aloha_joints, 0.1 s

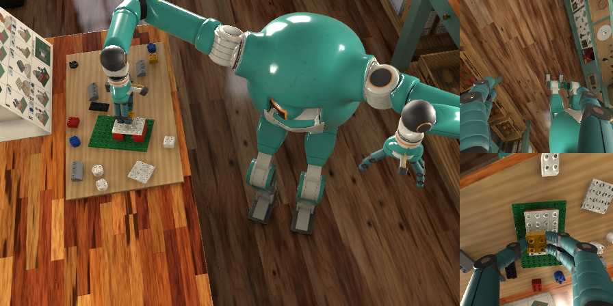R joints -40 80 81 121 102 -97 7, 290 -501 901, 4 1 -100, 99 16 4, 25, tips 0 -21 145, 12 21 146, -12 21 146. L joints 105 95 -33 121 -58 115 -27, 371 296 1032, 1 0 -100, 0 -100 0, 126, tips 0 75 145, 12 -74 147, -12 -74 147. Torso joints 348. Base. Camera 1152 112 2158, -53 -17 -83, -29 96 -1
[1.833, 1.650, -0.571, 2.107, -1.017, 2.011, -0.472, 1.00, 0.000, 0.075, 0.145, 0.012, -0.074, 0.147, -0.012, -0.074, 0.147, -0.705, 1.401, 1.418, 2.116, 1.776, -1.698, 0.116, 0.20, 0.000, -0.021, 0.145, 0.012, 0.021, 0.146, -0.012, 0.021, 0.146, 0.348, 0.000, 0.000, 0.000]

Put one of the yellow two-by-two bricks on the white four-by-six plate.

[1.833, 1.650, -0.571, 2.107, -1.016, 2.011, -0.471, 1.00, 0.000, 0.075, 0.145, 0.012, -0.074, 0.147, -0.012, -0.074, 0.147, -0.705, 1.392, 1.402, 2.122, 1.767, -1.686, 0.101, 0.08, 0.000, 0.004, 0.133, 0.012, 0.000, 0.138, -0.012, 0.000, 0.138, 0.348, 0.000, 0.000, 0.000]
